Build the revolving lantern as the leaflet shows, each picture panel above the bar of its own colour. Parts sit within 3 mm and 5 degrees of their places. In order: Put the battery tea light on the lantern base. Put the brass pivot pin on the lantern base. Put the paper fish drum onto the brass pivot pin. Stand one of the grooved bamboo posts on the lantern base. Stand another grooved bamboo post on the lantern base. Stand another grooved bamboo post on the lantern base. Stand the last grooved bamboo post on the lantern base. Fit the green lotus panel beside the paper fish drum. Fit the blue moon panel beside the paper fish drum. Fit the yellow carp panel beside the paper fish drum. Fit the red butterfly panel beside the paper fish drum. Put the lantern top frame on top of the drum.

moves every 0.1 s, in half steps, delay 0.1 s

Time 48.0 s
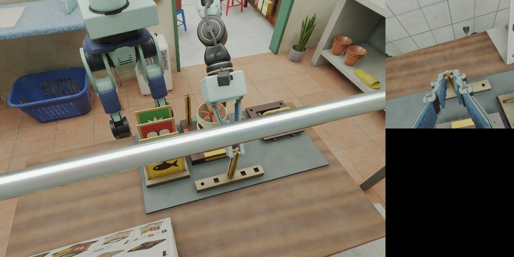C551 R525620330519570431404500473015e493513441

R492450506
R479446516
R458454538500502500500
R437464556
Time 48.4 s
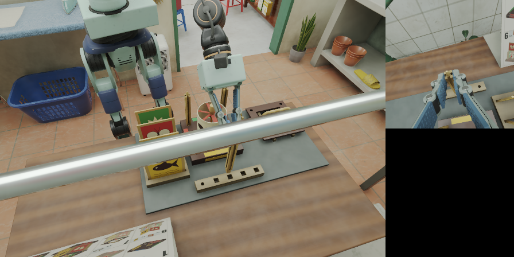C551 R522609333520570431404500473015e488505444

R426482565e486458557
R424498565
R437518552501502502500
R454532538
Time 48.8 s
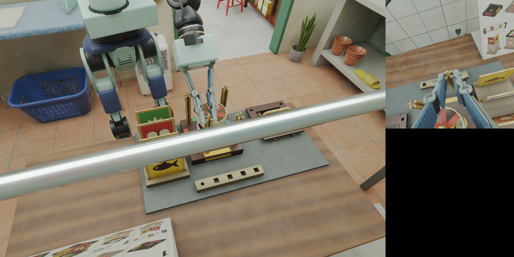C551 R506606347519570431404501474015e485496455

R475534520
R492528506500502500500
R498518501
hold
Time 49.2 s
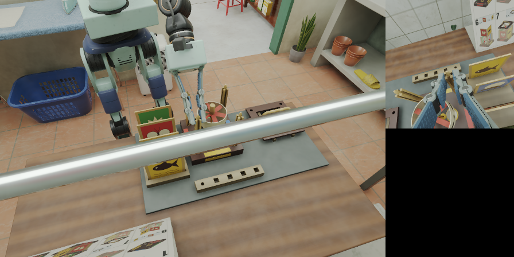C551 R502613350518570431403501475015e489499458

hold
hold
R501502502
R501504502
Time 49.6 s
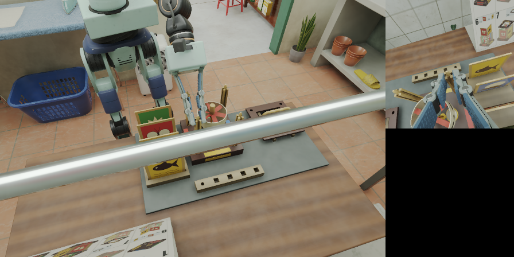C551 R502613350518570431403501475015e489499458

R500506500
R500508500
R500510500
R500510500498500501500
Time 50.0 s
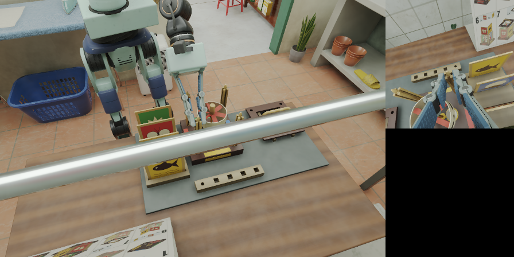C551 R502614350518570431403501475015e490500458

R500510500
R500510500500500500500
R500510500
R500510500
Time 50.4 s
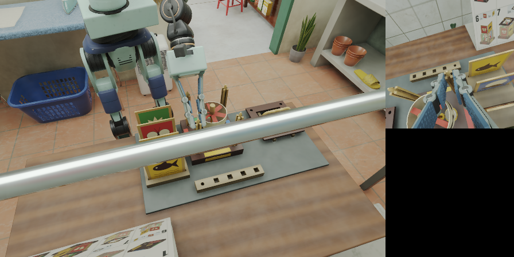C551 R502617350518570431403500475015e492503458

R500508500
R500508500
hold
hold
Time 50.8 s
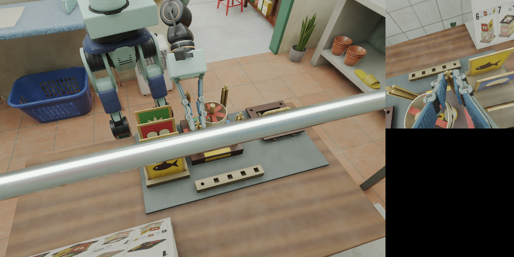C551 R502619350518570431403500475015e493504458

hold
R500500500500500500511
hold
hold
hold
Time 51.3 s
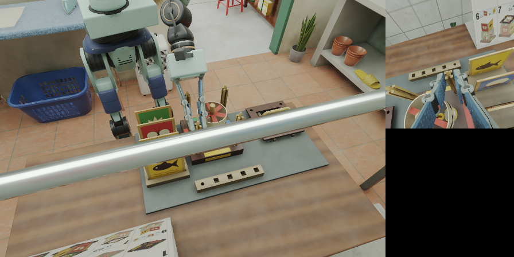C551 R502619350518570431403500475024e493504458

R498492504
R498474507
R496460511500494500500
R496458511501482502500
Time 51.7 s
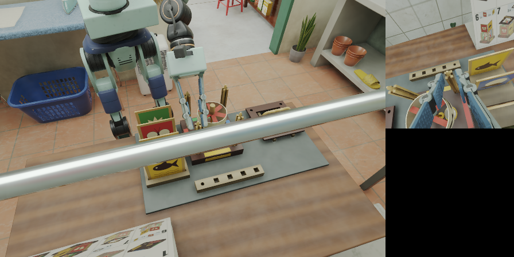C551 R502615352519570431403500474026e489500459

R491460512502472503494
R485462514504468502500
R478466517504464502500
R471468518504462502500e408444460
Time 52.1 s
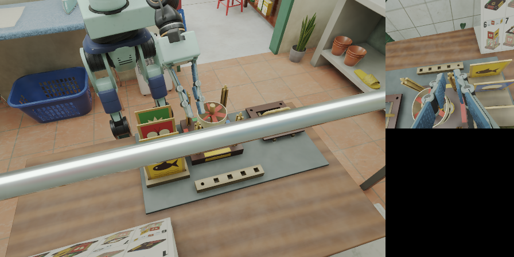C551 R500607354529571436409499458020e479490456

R466476519504462502500e412456462
R462482517504462502500
R461490518504464505500
R458494518504464505500
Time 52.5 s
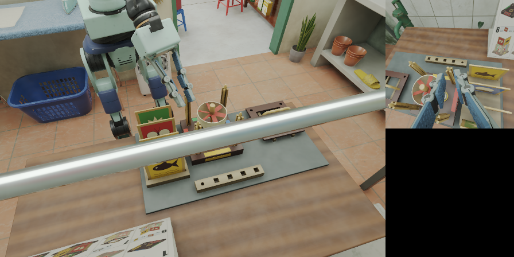C551 R492601358546573449427498432020e459480447

R457498516502464503500
R455502514502464503500
R457506516502464503500
R455506517504462505500
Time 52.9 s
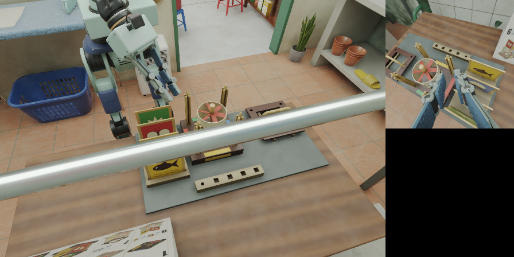C551 R483601362554575462445497416020e454479442

R454508516501462504500
R455512514501464504500
R458516515501464504500
R461520515501464504500
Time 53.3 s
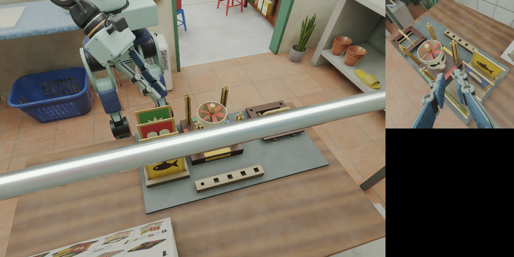C551 R473602365560577479471497404020e451482434

R465524514501464504500
R471532515501464504500e508536451
R480540513500462503500
R490542510500464503500
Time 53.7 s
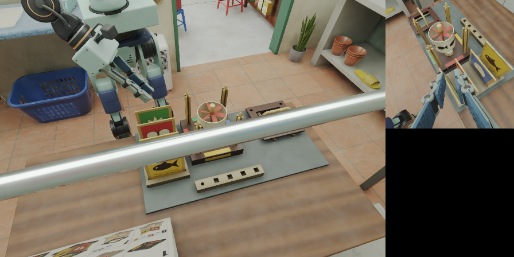C551 R465608369561579496499496400020e451488424

R498540507498468504500
R502534503498474504500
R507534502500482503500
R511536501
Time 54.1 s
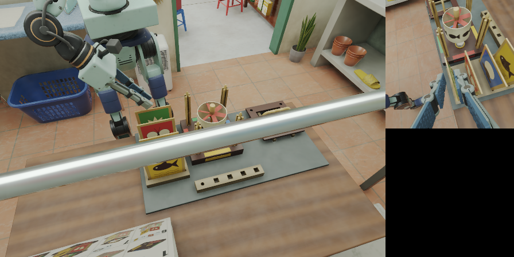C551 R465616370558580510523496403020e453496416

R512536503
R510530503
R506518501
hold
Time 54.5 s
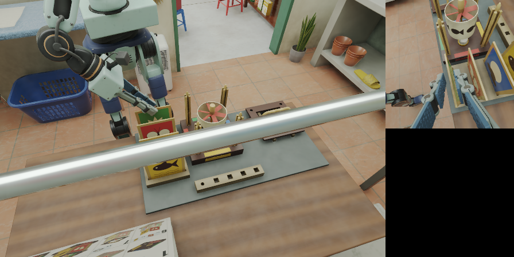C551 R467624371558581512526496404020e455501412

hold
hold
R499500498500500500480
hold
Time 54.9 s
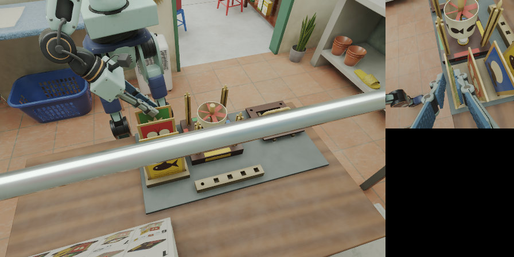C551 R467625371558581512526496404018e455501412

R500500500
hold
hold
hold
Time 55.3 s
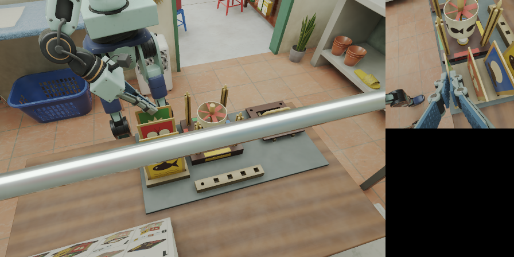C551 R467625371558581512526496404003e455501412

R500490500
R500472500
R501450504e501470530
R505430509e499458544
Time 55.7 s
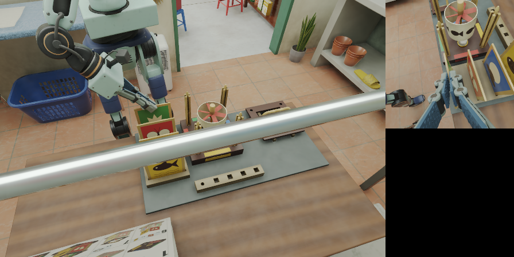C551 R467621371558581512526496403003e454499413

R515416516e494446558
R527410528503500500500e493440569
R541416539e493442576
R555426548
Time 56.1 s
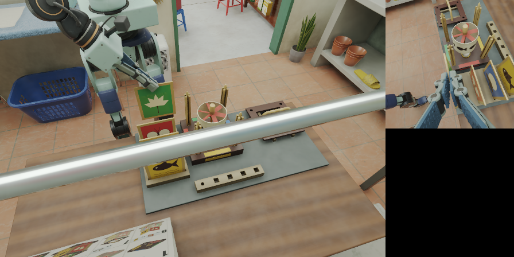C551 R471602375557581512525496403003e453488426

R567434547503500500500
R576438539
R583438522
R584440500504500499500
